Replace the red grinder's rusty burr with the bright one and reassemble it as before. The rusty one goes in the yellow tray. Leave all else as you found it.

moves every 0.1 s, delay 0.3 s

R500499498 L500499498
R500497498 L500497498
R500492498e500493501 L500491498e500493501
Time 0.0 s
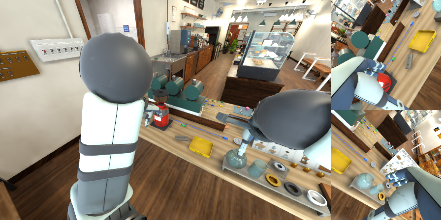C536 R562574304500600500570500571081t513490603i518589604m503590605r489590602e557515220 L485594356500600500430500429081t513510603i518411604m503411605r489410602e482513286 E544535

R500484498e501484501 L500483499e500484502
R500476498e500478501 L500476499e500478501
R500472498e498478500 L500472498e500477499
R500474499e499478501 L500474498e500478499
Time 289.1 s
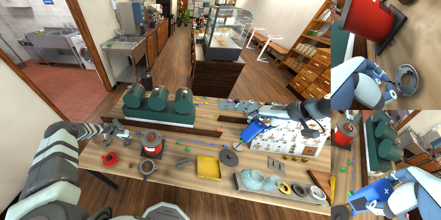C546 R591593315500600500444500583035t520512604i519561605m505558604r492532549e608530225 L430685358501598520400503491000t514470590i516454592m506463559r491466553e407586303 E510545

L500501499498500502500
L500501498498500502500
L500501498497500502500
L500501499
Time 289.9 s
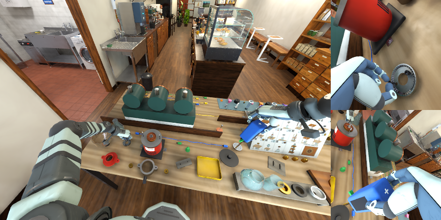C546 R591593315500600500444500583035t520512604i519561605m505558604r492532549e608530225 L429686358496599514400497491000t514470590i516454592m506463559r491466553e410587304 E510545

hold
hold
hold
L500499498
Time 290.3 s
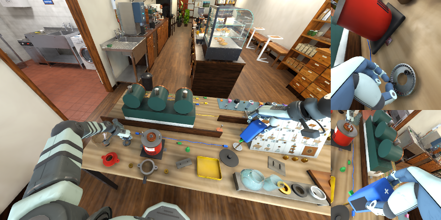C546 R591593315500600500444500583035t520512604i519561605m505558604r492532549e608530225 L429687358495599512400496491000t514470590i516454592m506463559r491466553e410588305 E510545

hold
L500500498
L500501499
L500501499
L500500499
L500500499
hold
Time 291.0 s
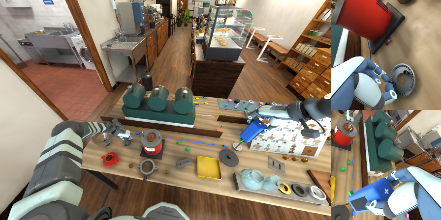C546 R591593315500600500444500583035t520512604i519561605m505558604r492532549e608530225 L429688358495599512400496491000t514470590i516454592m506463559r491466553e410588305 E510545

L500500498
hold
hold
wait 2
L500500499
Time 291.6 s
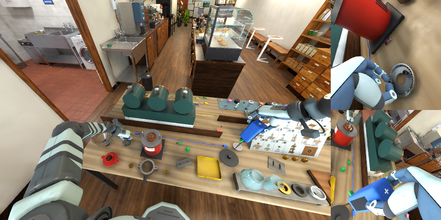C546 R591593315500600500444500583035t520512604i519561605m505558604r492532549e608530225 L430688358495599512400496491000t514470590i516454592m506463559r491466553e410588305 E510545

L500501499
L500502499
hold
L500500499
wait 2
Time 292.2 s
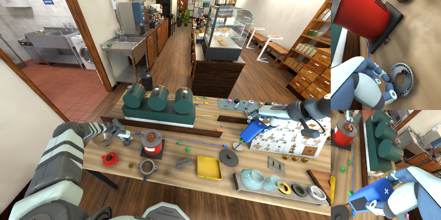C546 R591593315500600500444500583035t520512604i519561605m505558604r492532549e608530225 L429689358495599512400496491000t514470590i516454592m506463559r491466553e411589305 E510545

Li500501500r500500499
Lt500499500
Lt500501500i500499500r500500501
Lr500500501
Lt500502500i500498500
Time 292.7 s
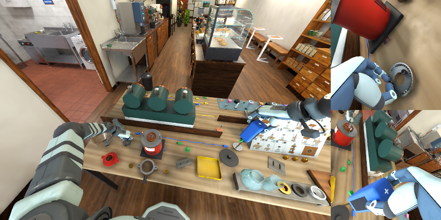C546 R591593315500600500444500583035t520512604i519561605m505558604r492532549e608530225 L430689358495599512400496491000t514470590i516454592m506463559r491466552e411590305 E510545

Lt500504500i499495500m500500502r500500501
Lt500508501i499491500r500500502
Lt500509501i499490500
Lm500500502
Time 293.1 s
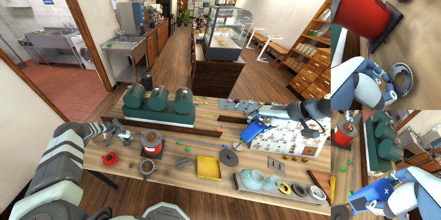C546 R591593315500600500444500583035t520512604i519561605m505558604r492532549e608530225 L429689358495599512400496491001t514472590i516452592m506463559r491466553e411590305 E510545

Lt500502499r500500501
hold
hold
L500498499
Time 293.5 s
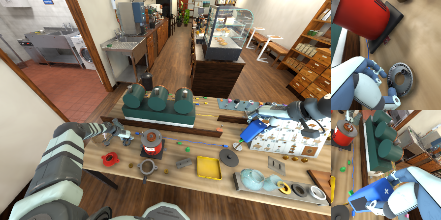C546 R591593315500600500444500583035t520512604i519561605m505558604r492532549e608530225 L429689358495599512400496491015t514480591i514442592m506463561r491466555e411590305 E510545

L500493499
L500486499
L502474498
L506464497500499500500
L514456494499494500500
L521453492498488499500e493450492
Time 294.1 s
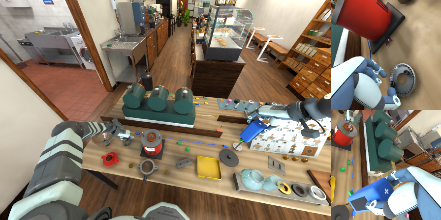C546 R591593315500600500444500583035t520512604i519561605m505558604r492532549e608530225 L430687358495599512400496491015t514480590i514441592m506463562r491466555e410587305 E510545

L526452490498485498500
L529452489499484498500
L530453489499484498500
L532453490498484498500
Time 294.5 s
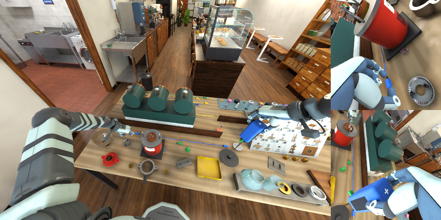C546 R591593315500600500444500583035t520512604i519561605m505558604r492532549e608530225 L435670356495599511402497483015t514480590i514441592m506463562r491466555e408568303 E510545

L531453490498485498500
L531455490498485498500
L534467488498483498500
L537482487498482498500
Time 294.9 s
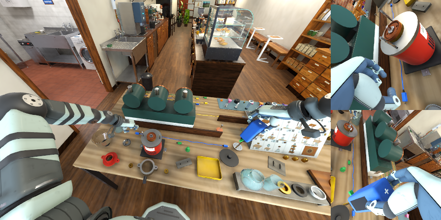C546 R591592315500600500444500583035t520512604i519561605m505558604r492532549e608530226 L447650352496600507408499460015t514480590i514441592m506463562r491466555e406550297 E510545

L537497487498481498500
L535505489498481498500e522499514
L532510490499483498500
L528510490499486498500
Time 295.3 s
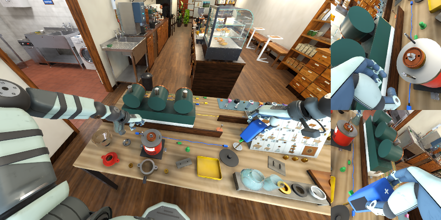C546 R591592315500600500444500583035t520512604i519561605m505558604r492532549e608530226 L461637347497600504420500440015t514480590i514441592m506463562r491466555e410538293 E510545

L520507492499490498500
L512504494499493499500
hold
L500500498
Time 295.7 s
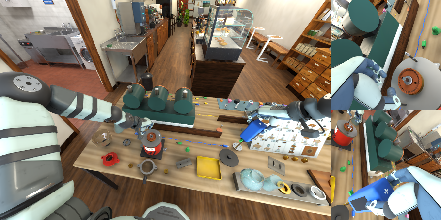C546 R591593315500600500444500583035t520512604i519561605m505558604r492532549e608530226 L475640343499600501437500422015t514480590i514441592m506463562r491466555e420538298 E510545

R498498499
hold
hold
hold
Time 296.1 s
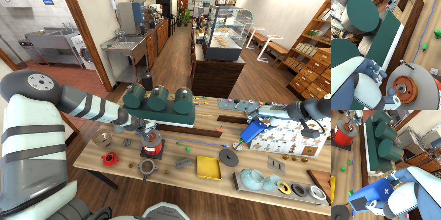C546 R591593315500600500444500583035t520512604i519561605m505558604r492532549e608530226 L478641341500600500442500419015t514480590i514441592m506463562r491466555e424538300 E510545

hold
L499500499
L498500499
hold
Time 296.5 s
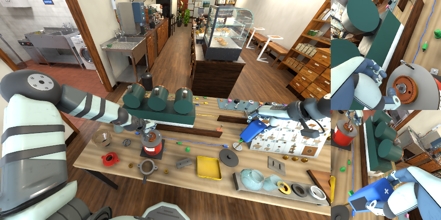C546 R591593315500600500444500583035t520512604i519561605m505558604r492532549e608530226 L478641341500600500442500419015t514480590i514441592m506463562r491466555e424538300 E510545

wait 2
Lt500501501i500499501m500500501
Lt500505507i500492508m499499510
Lt500516513i501481513m498491527
Lt501524512i502477511m499467539
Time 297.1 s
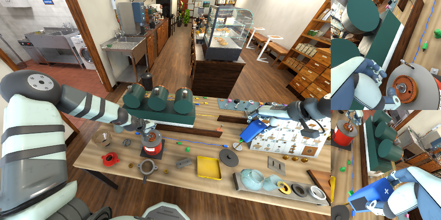C546 R591593315500600500444500583035t520512604i519561605m505558604r492532549e608530226 L478642341500600500442500419015t514480590i514441592m506463562r491466555e424538300 E510545

Lt499525506i506479504m500450532
Lm501460517
Lt498508499m502475502
hold
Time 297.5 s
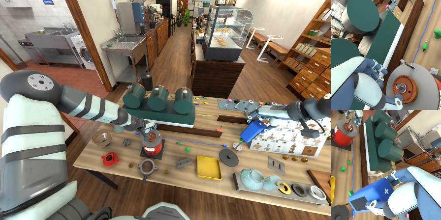C546 R591593315500600500444500583035t520512604i519561605m505558604r492532549e608530226 L478642341500600500442500419043t514494603i515423605m504455590r491466555e424538300 E510545

hold
L499504499t500497501i500503501m500503500
L498510499t500495501i500505501m500505500
L498518499m500505500
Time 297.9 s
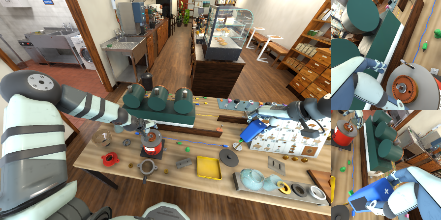C546 R591593315500600500444500583035t520512604i519561605m505558604r492532549e608530226 L478642341500600500442500419081t513511603i520411604m505412606r491466555e424538300 E510545

L499523499t500496501i500505500m500505500
L499520499t500497501i500501500m500501500
L499513499t500495501i500501500m500501500r500500499
L499506499t500497500i500501500m500502500r501500500
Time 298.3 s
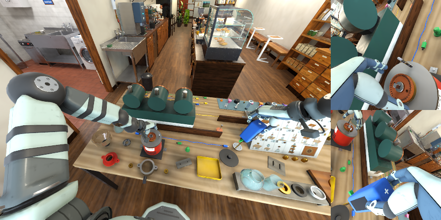C546 R591593315500600500444500583035t520512604i519561605m505558604r492532549e608530226 L478646342500600500442500419078t513506604i520416606m505415605r491466555e424541302 E510545

Lt500498500
Li500502500m500502500r500500499
Lt500502500i500499500r500500501
Lt500497500i500501500m500502500r499500500
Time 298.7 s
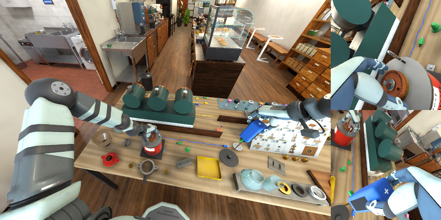C546 R591593315500600500444500583035t520512604i519561605m505558604r492532549e608530225 L478652341500600500442500419071t513502605i520418606m505418605r492466555e425546305 E510545

Lt500499499i500502500m500503500r500500501
Lt500495499i500507500m500506500
Lt500494500i500509500m500509500
Lt500491500i500510500m500510500
Lt500489500i500509500m500505500
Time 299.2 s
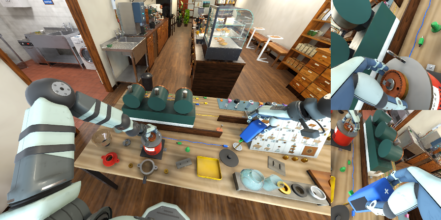C546 R591593315500600500444500583035t520512604i519561605m505558604r492532549e608530226 L478652342500600500442500419066t513500605i520421606m505422605r492466555e425546305 E510545

Lt499500500i500499500m500501500
Lt500494500i500502500m500503499r500500499
Lt501487500i499505500m500507499r500500497
Lt501482499i499508500m500509499
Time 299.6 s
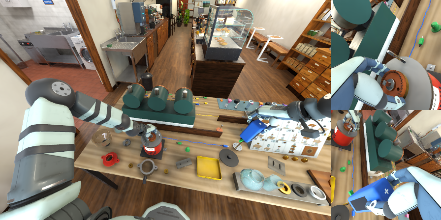C546 R591593315500600500444500583035t520512604i519561605m505558604r492532549e608530226 L478652342500600500442500419053t513495605i520429606m505428605r492466556e425546305 E510545

hold
Li499509499m500510498r500500498
Lr500500498
Lr500500498
Lt501483498r500500498
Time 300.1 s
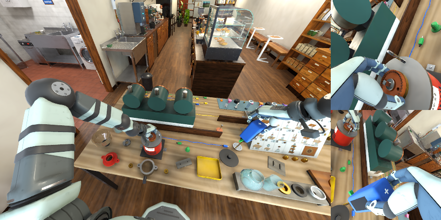C546 R591593315500600500444500583035t520512604i519561605m505558604r492532549e608530226 L478652342500600500442500419052t513494605i520429606m505429605r492466552e425546305 E510545

hold
L499496498m500509499r500500498
L499491498
L499487499
L499483499r500499499
L502474498
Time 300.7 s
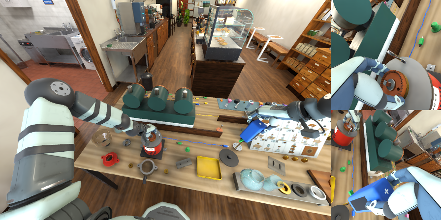C546 R591593315500600500444500583035t520512604i519561605m505558604r492532549e608530225 L478651341500600500442500419052t513494605i520430605m505429605r492466549e425546304 E510545

L508468495
L524472489500501500500r500499499
L540482483500502500500
L550493480501503500500
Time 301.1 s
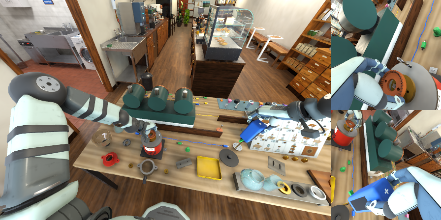C546 R591593315500600500444500583035t520512604i519561605m505558604r492532549e608530225 L479643341500600500442500419052t513494605i520430605m505429605r492465548e425540301 E510545

L552502480501503500500
L551509479500503500500e547508509
L548514479500503500500
L545521480500503499500
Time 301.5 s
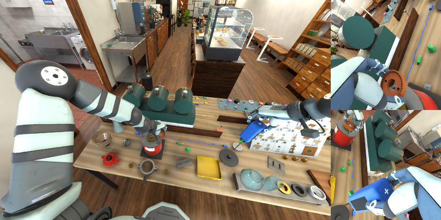C546 R591593315500600500444500583035t520512604i519561605m505558604r492532549e608530226 L495637334500600500439500421052t513494605i520430605m505429605r492464547e436533300 E510545

L544525481500503499500
L544528482500503500500
L544529482501503500500
L544529481
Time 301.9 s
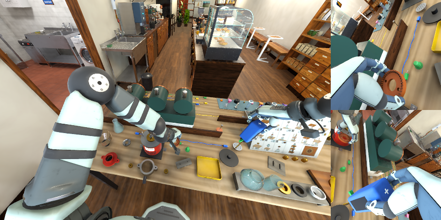C546 R591593315500600500444500583035t520512604i519561605m505558604r492532549e607530226 L515645326500600500436500423052t513494605i520430605m505429605r492464547e456538303 E510545

L542528481500502499500e531541503
L543528481500503499500e520550507
L541528482500503500500e517555505
L542528481501503500500e520557499
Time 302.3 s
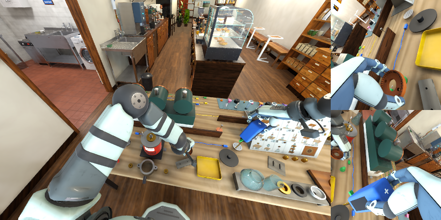C546 R591593315500600500444500583035t520512604i519561605m505558604r492532549e607530226 L534657318500600500433500425052t513494605i520430605m505429605r492464547e475549303 E510545

L542528482501503500500e520555494
L538525483500503500500e518549489
L532521485500502499500e516542486
L522514489e511530488
